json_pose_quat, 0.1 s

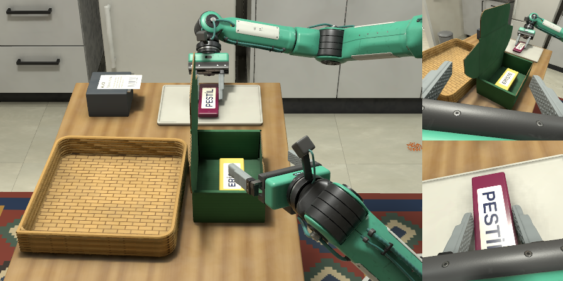R 688 -310 30, 1 76 -65, 100 -2 -1, 55. L 587 336 281, 44 -87 -20, -90 -44 -9, 110. Base. Camera 674 1293 999, 0 -82 -57, -100 0 -1
{"right": {"position": [0.688, -0.310, 0.030], "rotation": [0.297, -0.648, -0.634, -0.299], "gripper": 0.055}, "left": {"position": [0.587, 0.336, 0.281], "rotation": [0.304, 0.642, -0.435, 0.553], "gripper": 0.110}, "base": [0.000, 0.000, 0.000]}

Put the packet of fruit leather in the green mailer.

{"right": {"position": [0.686, -0.308, 0.065], "rotation": [0.296, -0.648, -0.635, -0.299], "gripper": 0.052}, "left": {"position": [0.586, 0.336, 0.281], "rotation": [0.304, 0.642, -0.436, 0.553]}}
